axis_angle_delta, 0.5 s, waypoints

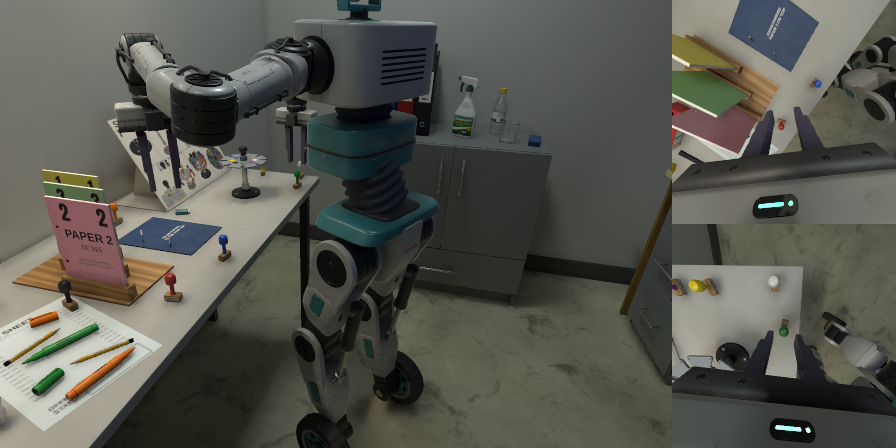R 406 -107 865, 0 1 -100, -94 -35 0, 39. L 202 456 984, 1 -1 -100, -39 -92 1, 37. Base. Camera -627 837 1313, 60 -67 -44, -74 -68 2

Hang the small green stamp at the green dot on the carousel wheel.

right position: 0.0 0.0 0.1
left position: -7.7 6.0 -7.7; rotation: 0.00 0.01 1.00 49.0
base: 0.0 0.0 0.0
